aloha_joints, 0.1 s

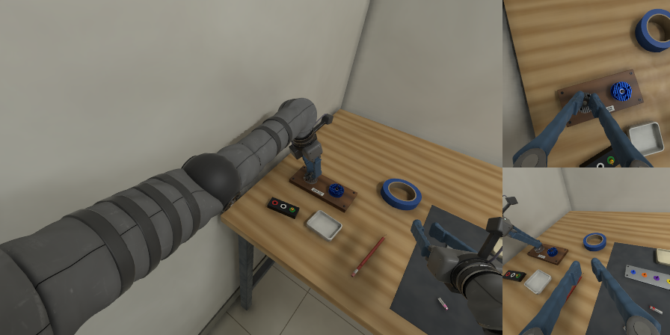R joints 85 57 -124 127 10 -71 -52, 563 -230 142, 87 13 -47, 14 -99 0, 22. L joints 63 -6 -24 26 54 -80 -9, 766 38 54, 27 -29 -92, -71 -71 1, 12. Camera 119 35 639, 69 23 -68, 33 -94 1
[1.102, -0.104, -0.425, 0.447, 0.949, -1.391, -0.165, 0.10, 1.480, 1.000, -2.168, 2.215, 0.173, -1.237, -0.911, 0.18]

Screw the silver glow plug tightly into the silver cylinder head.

[1.121, -0.163, -0.487, 0.431, 0.757, -1.406, 0.426, 0.10, 1.480, 1.000, -2.168, 2.215, 0.172, -1.237, -0.911, 0.18]
